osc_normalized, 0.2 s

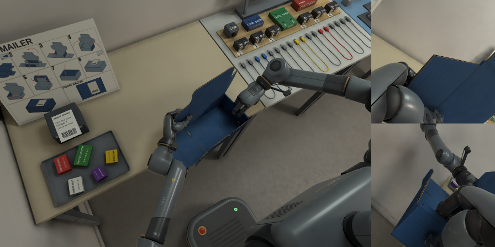R 481 -166 904, -4 31 -95, -15 94 31, 3, tips 17 41 121, 25 60 125, 6 60 125, -14 42 55. L 548 47 963, 9 -98 -19, -100 -8 -4, 0, tips 17 -40 123, 24 -53 124, 6 -53 125, -13 -53 119. Base. Camera 213 316 1791, 34 -26 -90, -49 -87 7

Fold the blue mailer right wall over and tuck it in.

[0.001, 0.001, -0.033, -0.076, -0.009, -0.006, 1.00, 0.000, 0.000, 0.000, 0.000, 0.000, 0.000, 0.000, 0.000, 0.000, 0.000, 0.000, 0.000, 0.000, 0.000, 0.000, 0.000, 0.000, 0.000, 1.00, 0.000, 0.000, 0.000, 0.000, 0.000, 0.000, 0.000, 0.000, 0.000, 0.000, 0.000, 0.000, 0.000, 0.000, 0.000]
